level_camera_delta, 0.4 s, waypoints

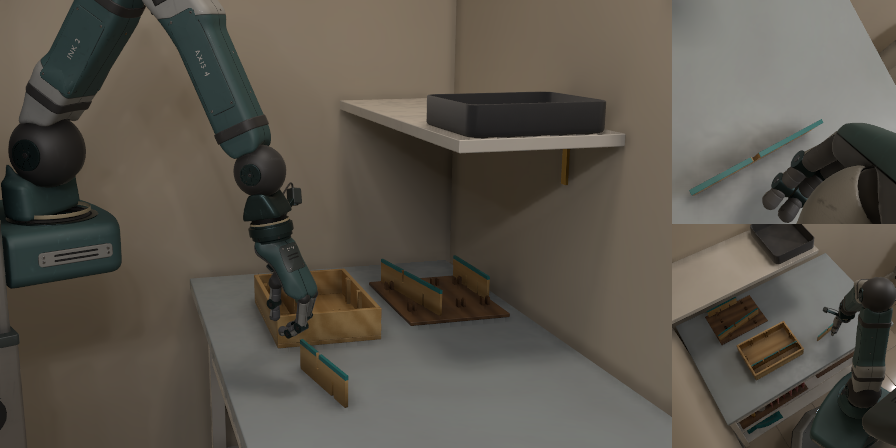R -84 445 1286, -29 88 38, 66 47 -59, 14, tips 15 33 124, 24 61 125, 6 62 125. Base. Camera 1350, 0 22 97, 100 0 0

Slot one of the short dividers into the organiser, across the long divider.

R499503498512552528503t500498501i500502500m500500500
